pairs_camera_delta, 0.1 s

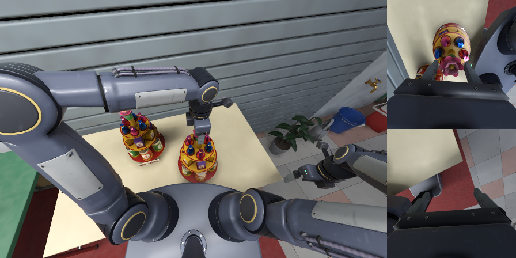R 439 208 551, 0 56 83, 100 6 -4, 110. L 22 16 528, 1 56 83, 15 82 -55, 64. Base. Head 0 56. Camera 795, 0 -56 -83

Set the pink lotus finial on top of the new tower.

L: position x=+1 y=-5 z=-8 rotation rx=+0.1 ry=+0.0 rz=+0.0 | base forward=+0 left=+0 turn_left=+0.0 | head pan=-0.1 tilt=+0.0
